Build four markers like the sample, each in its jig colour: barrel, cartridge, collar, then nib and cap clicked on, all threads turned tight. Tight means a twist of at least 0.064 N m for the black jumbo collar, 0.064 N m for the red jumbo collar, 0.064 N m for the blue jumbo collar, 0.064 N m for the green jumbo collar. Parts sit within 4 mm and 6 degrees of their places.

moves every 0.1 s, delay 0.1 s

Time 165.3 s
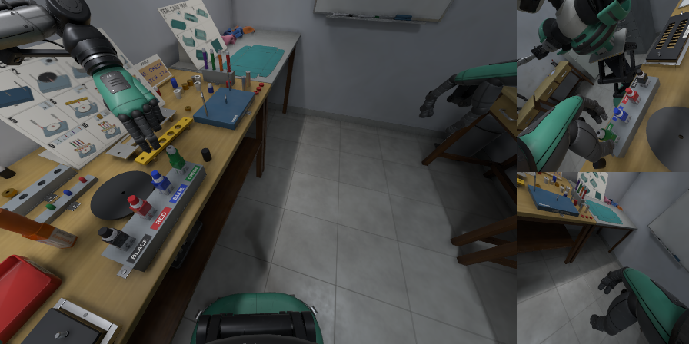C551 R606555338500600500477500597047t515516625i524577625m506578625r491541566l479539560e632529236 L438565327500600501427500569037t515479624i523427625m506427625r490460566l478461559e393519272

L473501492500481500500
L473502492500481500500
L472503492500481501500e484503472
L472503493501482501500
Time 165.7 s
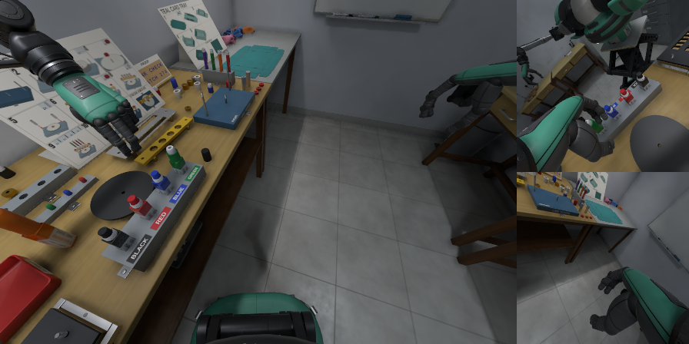C551 R606556338500600500477500597047t515516625i524577625m506578625r491541566l479539560e632529236 L428566324500600501413500548037t515479624i523427625m506427625r490460566l478461559e384522260

L472503493501482500500
L472503493500481500500
L472503493500481500500
L473503494500481500500
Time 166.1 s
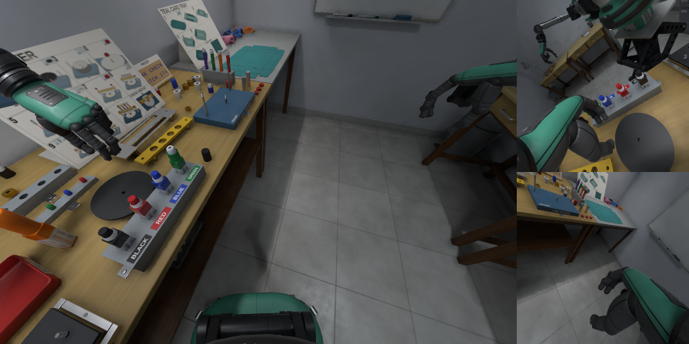C551 R606556338500600500477500597047t515516625i524577625m506578625r491541566l479539560e632529236 L414568320499600501402499518037t515479624i523427625m506427625r490460566l478461559e379525248

L472503494500481500500
L472503494501482500500
L472503494501482500500
L473503495501481500500
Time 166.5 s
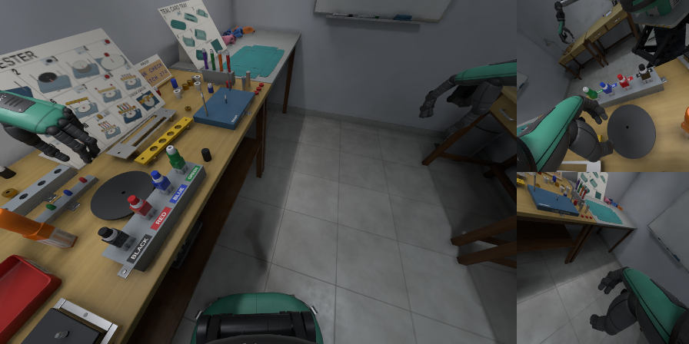C551 R606556338500600500477500597047t515516625i524577625m506578625r491541566l479539560e632529236 L402569318499600502400499490037t515479624i523427625m506427625r490460566l478461559e376528237

L472503496500481500500
L472503496500481500500
L472503496501481500500
L472503496501482500500
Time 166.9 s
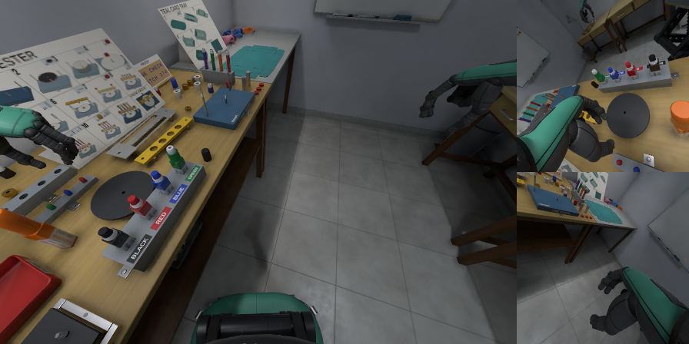C551 R606556338500600500477500597047t515516625i524577625m506578625r491541566l479539560e632529236 L390571316499600502408500462037t515479624i523427625m506427625r490460566l478461559e375531228

L471503497501482500500
L472503498501481500500
L472503498500481500500
L472503498500481500500
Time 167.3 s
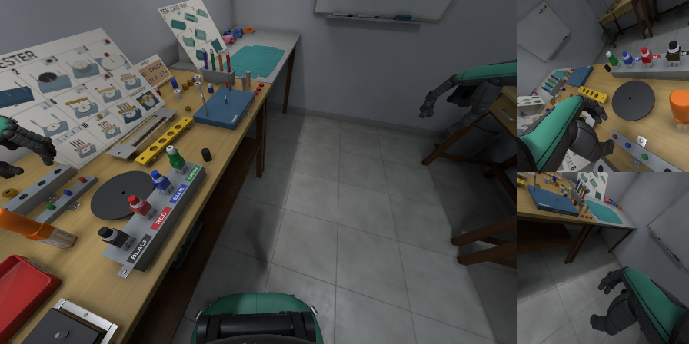C551 R606556338500600500477500597047t515516625i524577625m506578625r491541566l479539560e632529236 L379572315498600503420501440037t515479624i523427625m506427625r490460566l478461559e375534221

L471503499501481500500e502507491
L471503499501482500500
L472503500501482500500
L472503501501481500500
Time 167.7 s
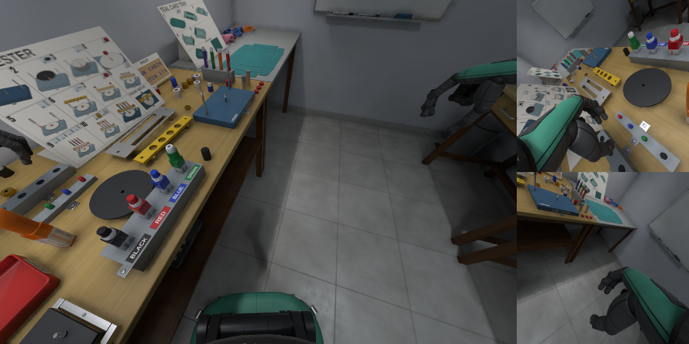C551 R606555337500600500477500597047t515516625i524577625m506578625r491541566l479539560e632529235 L365573314498600503442502418037t515479624i523427625m506427625r490460566l478461559e375535216

L472503501501481500500
L472503502501481500500
L471503503500481500500
L472503504500481500500
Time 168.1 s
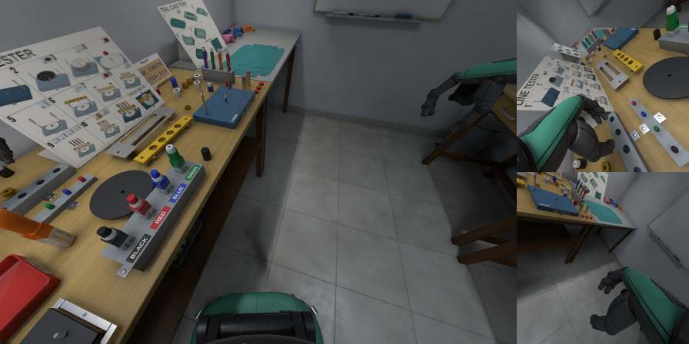C551 R606555338500600500477500597047t515516625i524577625m506578625r491541566l479539560e632529236 L352574315498600504468503405037t515479624i523427625m506427625r490460566l478461559e376535215

L472503505501481500500
L472503506501481500500
L473503507501482500500
L474504508501482500500
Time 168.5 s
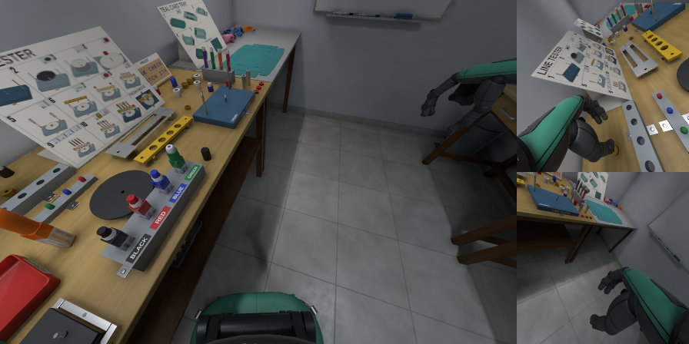C551 R606555338500600500477500597047t515516625i524577625m506578625r491541566l479539560e632529236 L340576317498600504496504400037t515479624i523427625m506427625r490460566l478461559e375534216

L474505509501481500500
L474506510501481500500
L475508511501481500500
L476509513501481500500
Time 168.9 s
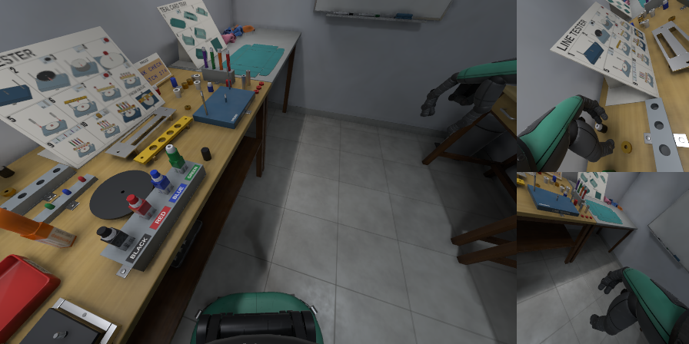C551 R606555338500600500477500597047t515516625i524577625m506578625r491541566l479539560e632529236 L330578321497600505520505402037t515479624i523427625m506427625r490460566l478461559e375533221

L477510513501481500500
L479512514501481500500
L480513515501481500500e501495524
L482513515501482501500e502495526
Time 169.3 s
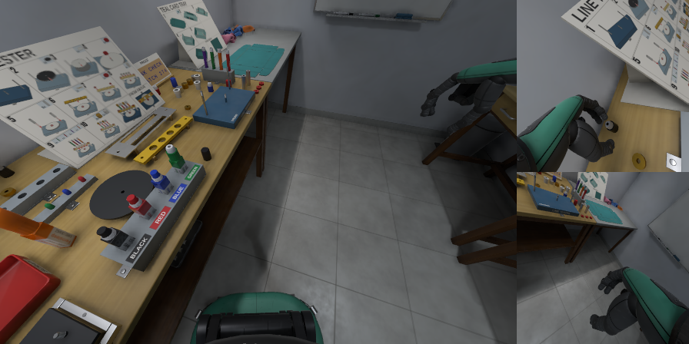C551 R606555338500600500477500597047t515516625i524577625m506578625r491541566l479539560e632529236 L319583327497600505550506414037t515479624i523427625m506427625r490460566l478461559e375532229

L486513513500485501500e503496525
L491513509500490500500e503499519
L494509506500494500500
L497506503500497500500
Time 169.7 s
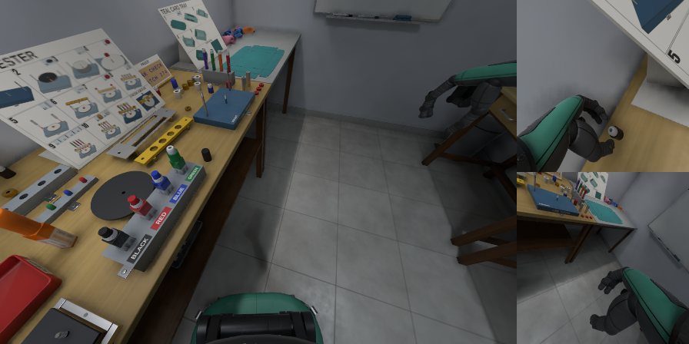C551 R606556338500600500477500597047t515516625i524577625m506578625r491541566l479539560e632529236 L313589332496600505566506425037t515479624i523427625m506427625r490460566l478461559e376531240

L499503502500498501500
L499501500
L500500500500500500500
hold
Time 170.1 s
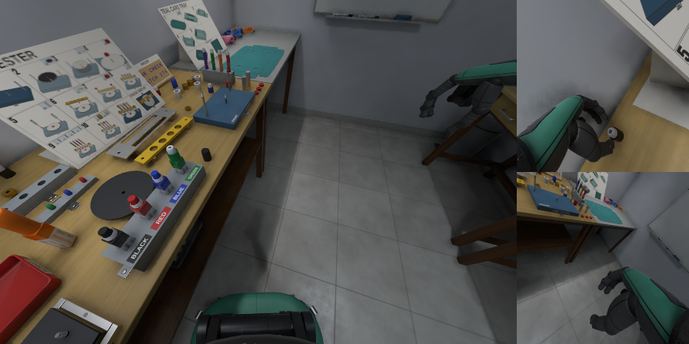C551 R606555338500600500477500597047t515516625i524577625m506578625r491541566l479539560e632529236 L313590333495600505568507427037t515479624i523427625m506427625r490460566l478461559e377531242

hold
L500500499
hold
hold
hold
